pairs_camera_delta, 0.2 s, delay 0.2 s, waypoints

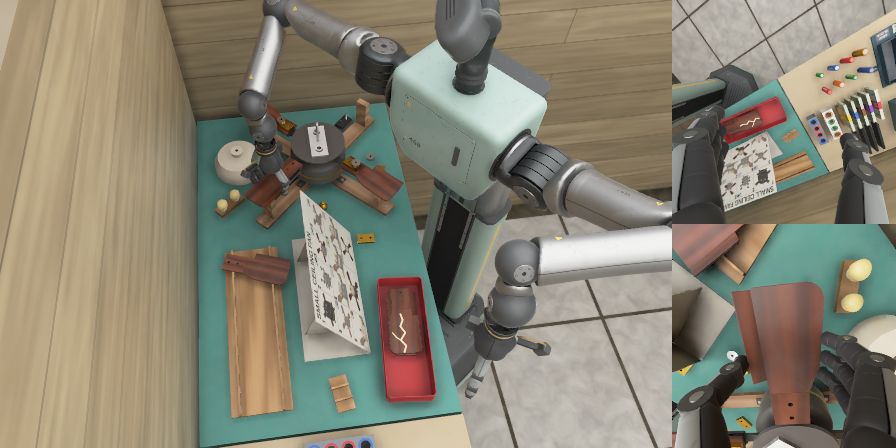R -192 -122 1781, 1 57 82, -79 -50 36, 80, tips 0 -49 145, 23 49 147, 0 48 147, -23 46 147. L 289 261 1175, 1 56 83, -44 75 -50, 126, tips 0 76 145, 23 -74 147, 0 -74 147, -23 -74 147. Base. Camera 1565, 0 -56 -83

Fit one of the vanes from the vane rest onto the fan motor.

R: position x=-1 y=+3 z=+5 rotation rx=+0.8 ry=+0.4 rz=-0.3 grip=-15 thumb thumb_x=+0 thumb_y=+15 thumb_z=-1 index index_x=+0 index_y=-10 index_z=+0 middle middle_x=+0 middle_y=-11 middle_z=+0 ring ring_x=+0 ring_y=-6 ring_z=+0 | L: position x=+0 y=+0 z=+0 | base forward=+0 left=+0 turn_left=+0.0
